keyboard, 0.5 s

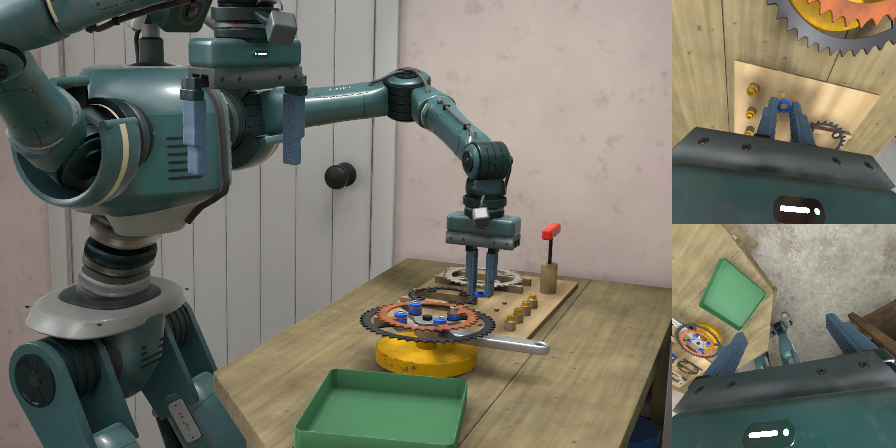R -91 133 997, 0 100 1, -74 0 -67, 110. L 240 412 1526, 0 100 0, -90 0 43, 18. Base. Camera 1339, 0 20 98, 100 -1 0

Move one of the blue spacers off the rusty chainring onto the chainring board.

L> d1 f30 w2 x5
